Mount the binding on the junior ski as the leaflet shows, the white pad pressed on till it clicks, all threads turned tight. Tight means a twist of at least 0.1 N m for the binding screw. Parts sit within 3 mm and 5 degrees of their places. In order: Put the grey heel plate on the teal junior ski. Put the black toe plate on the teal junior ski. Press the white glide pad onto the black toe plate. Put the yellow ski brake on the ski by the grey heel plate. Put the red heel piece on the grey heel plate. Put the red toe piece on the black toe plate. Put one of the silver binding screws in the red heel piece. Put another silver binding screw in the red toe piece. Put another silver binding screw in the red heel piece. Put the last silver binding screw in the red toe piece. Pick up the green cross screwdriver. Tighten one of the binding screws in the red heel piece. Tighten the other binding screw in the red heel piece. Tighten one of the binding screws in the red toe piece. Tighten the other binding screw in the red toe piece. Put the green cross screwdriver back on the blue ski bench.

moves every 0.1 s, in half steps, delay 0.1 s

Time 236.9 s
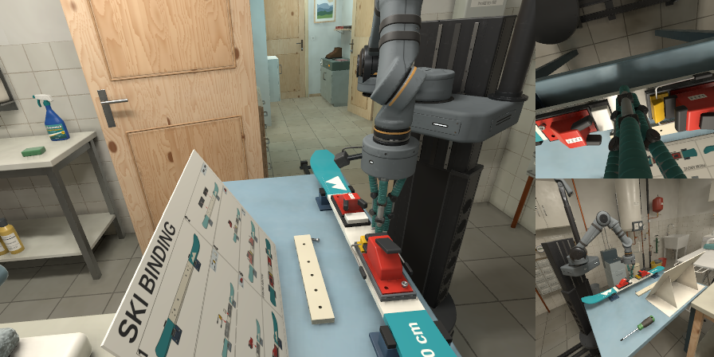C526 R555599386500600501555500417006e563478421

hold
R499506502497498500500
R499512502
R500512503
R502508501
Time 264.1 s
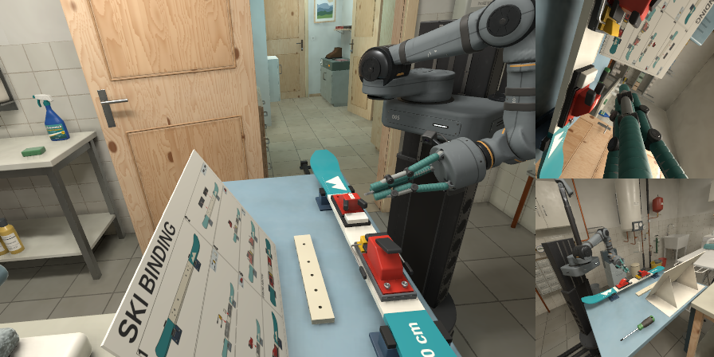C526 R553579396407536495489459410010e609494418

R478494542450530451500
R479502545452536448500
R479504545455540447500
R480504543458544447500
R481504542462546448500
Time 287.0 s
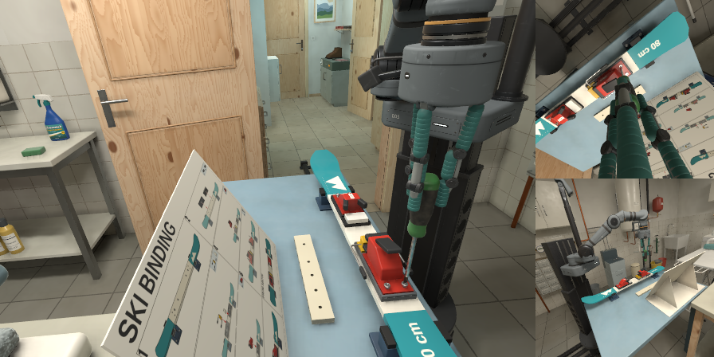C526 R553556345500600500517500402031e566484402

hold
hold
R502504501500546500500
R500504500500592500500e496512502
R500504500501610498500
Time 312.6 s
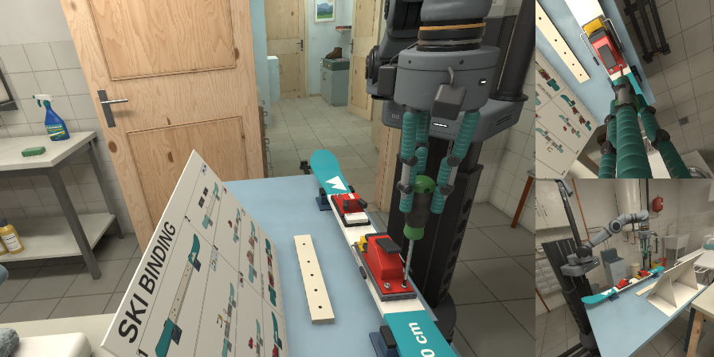C526 R552556344500600501590499544031e564492401

R500498500498396499500
R498498499500396500500
R501500498500396500500
R501500498500396500500
R500500500498394499500
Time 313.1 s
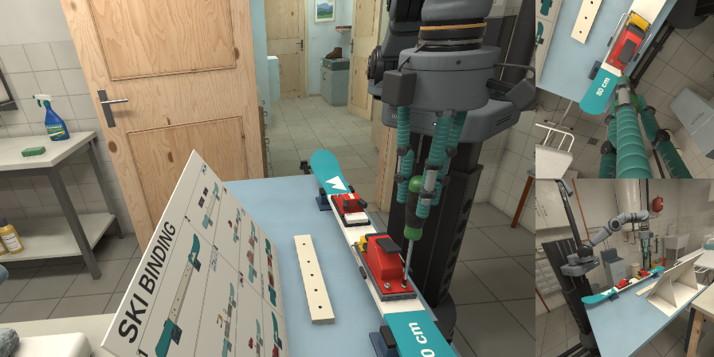C526 R552556344500600501514499599031e565489401

R500500500498394499500e498498499
R501500498500396500500
R501500498500396500500
R501502498500404500500
R500508500498440499500
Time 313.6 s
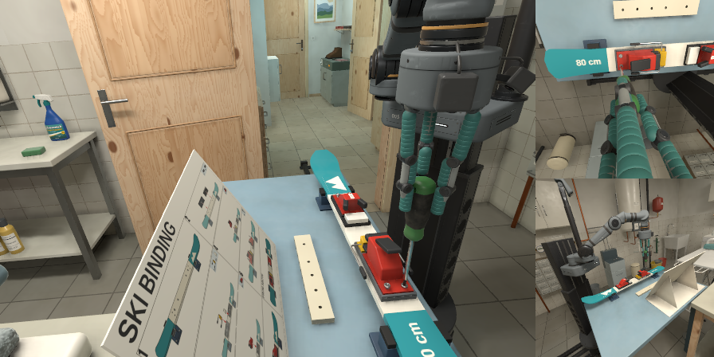C526 R552556344500600500425500566031e565487401

R500514500498486499500
R498516499500542500500
R498516496501586498500
R498516496501606498500e493518499
R498516499500610500500e493520502
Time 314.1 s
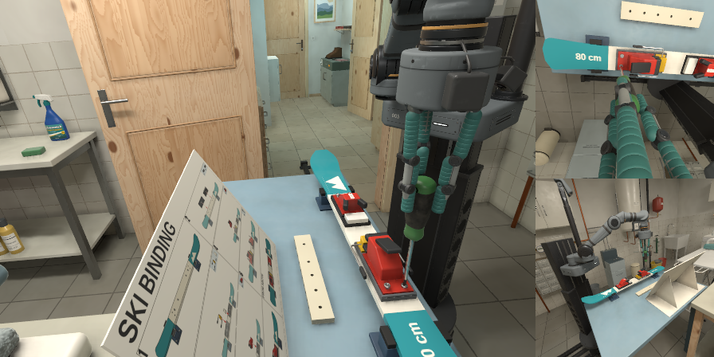C526 R552556344500600500428500570031e565486401

R496512499502610501500
R496512499500610500500
R497512500502610501500
R500512500502610501500
R500512500502612501500
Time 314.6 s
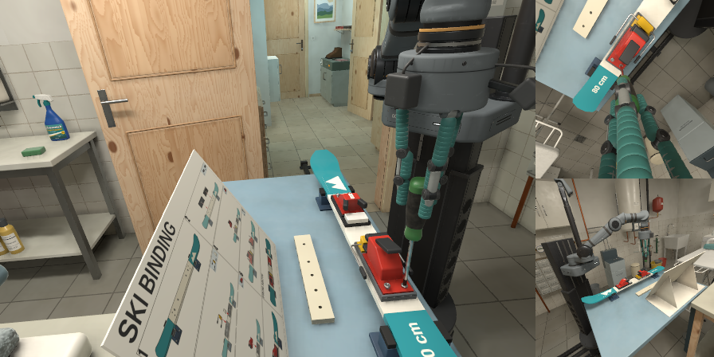C526 R552557345500600500530500595031e564490401

R500514500502604501500e497518503
R498512499500566500500e494520501
Re496512499
hold
R500510500500502500500
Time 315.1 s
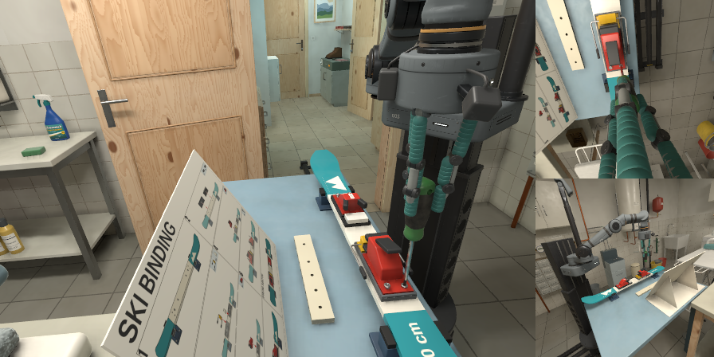C526 R552557345500600500578500562031e564492401

hold
hold
R498510499501534498500
R498510499501568498500
R500510500500580500500
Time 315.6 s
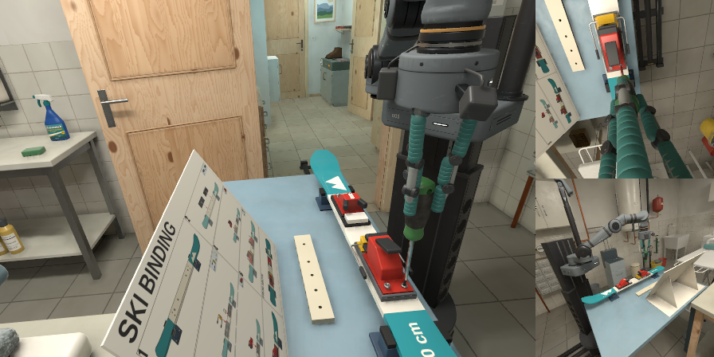C526 R552557345500600500584500555031e564492402

R501510498500576500500
R501510498501548498500
R500510497501518498500
hold
hold
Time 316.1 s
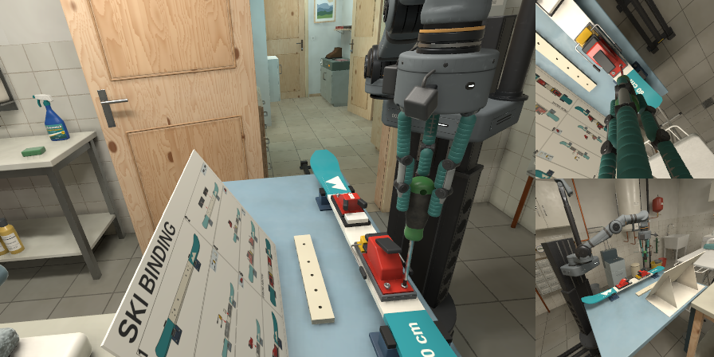C526 R552557345500600500600500508031e564493401

R500510500500536500500
R501510498500568500500
R501510498500580500500e497524497
R501510498500576500500
R500510497500548497500
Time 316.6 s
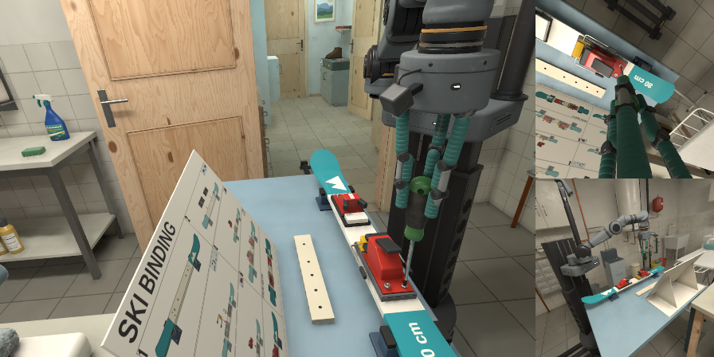C526 R552557345500600500595501470031e564495401

R500510497500518497500
hold
hold
R501502498
R501496498498494499500
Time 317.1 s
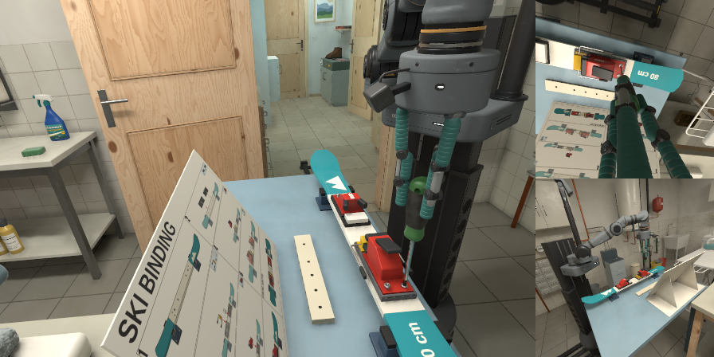C526 R552557345500600501587500450031e563497400

R501494498498458499500
R500494500498418499500
R500498500498400499500
R498500499498396499500
R498500499500396500500
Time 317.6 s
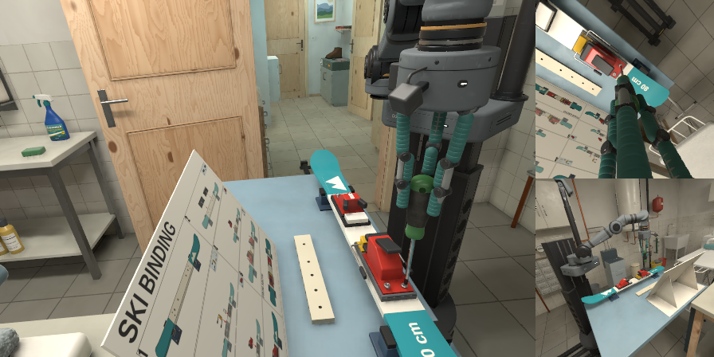C526 R552556345500600500600500499031e564493401

R498498499500396500500
R501498498500396500500e504492501
R498498499498396499500
R500500500498396499500
R500500500498396499500
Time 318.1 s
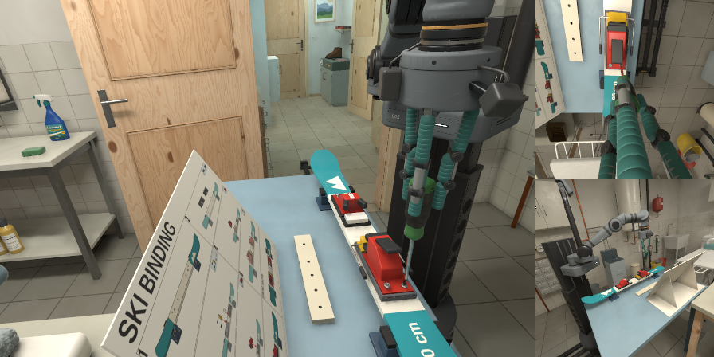C526 R552556344500600500556500583031e564490401

R500500500500396500500
R500500500500396500500
R501500498500394500500
R500500497500394500500
R500500500501396498500e501500496
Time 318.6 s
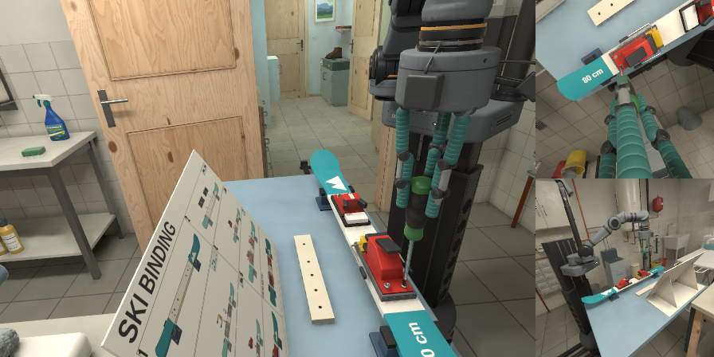C526 R552556344500600500463500593031e565486402

R500502500500404500500
R500508500500440500500
R500514500500484500500
R497514497500530500500
R497510497500562503500
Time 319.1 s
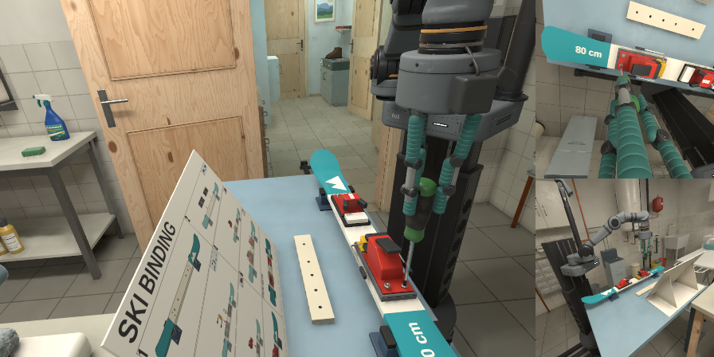C526 R552557344501600500416500554031e565486401

R497510497500578503500
R497510497500576503500
R496510499500548500500e495512503
R496510499500518500500
hold
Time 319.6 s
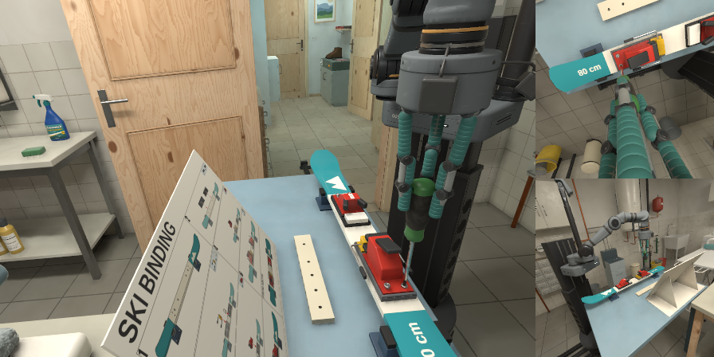C526 R552557344501600500455500589031e565488401

R498510499
R498510499500506503500
R498510499502534501500
R496510499502564501500
R496510499502578501500
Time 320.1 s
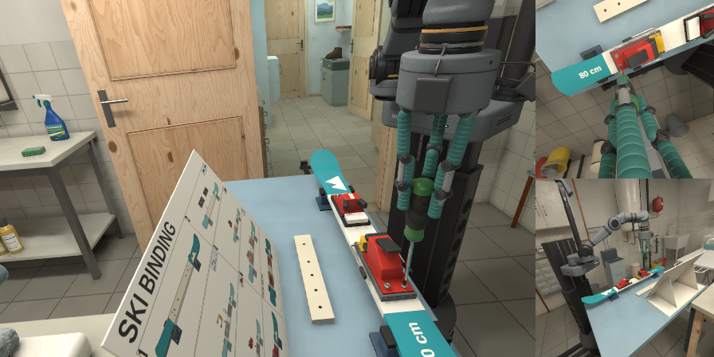C526 R552557344501600500471500596031e565488401

R497510500500576503500
R497510500500550503500
hold
R498510499
hold
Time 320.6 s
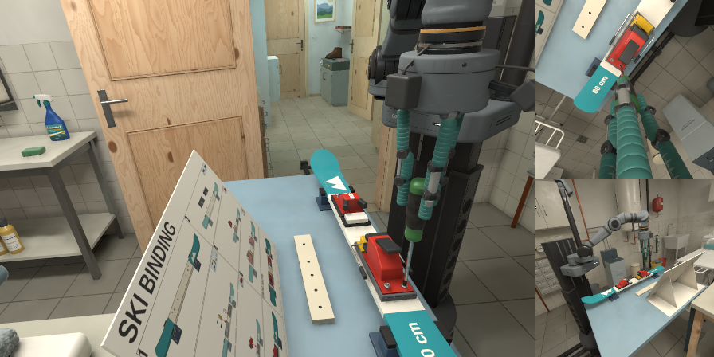C526 R552557344500600500513500599031e565488401

R498510499500508500500
R497510500500536500500
R497510500502566501500e496518499
R498510499502580501500e497518500
R497510500502578501500
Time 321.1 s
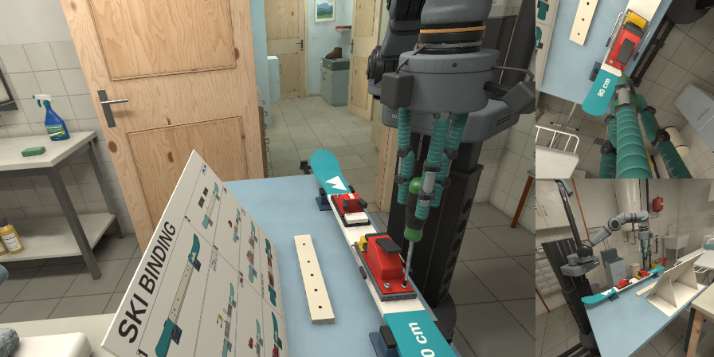C526 R552557344500600500542500591031e564490401

R497510500500550500500
R498510499500522500500
hold
hold
R498498499500498500500
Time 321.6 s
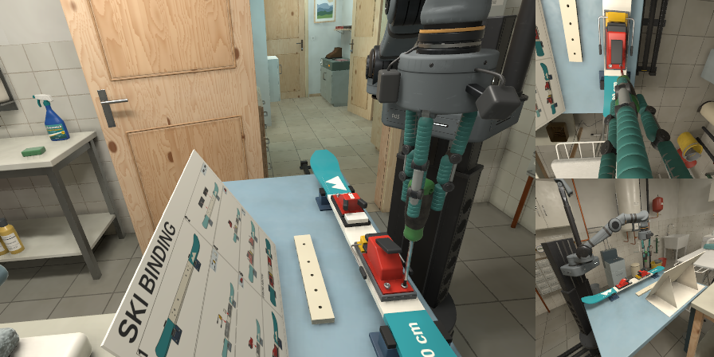C526 R552557345500600500565500576031e564490401

R498484499500488500500
R498456499500472500500
R499434502500456500500
R497426500500436500500
R496430499500418500500
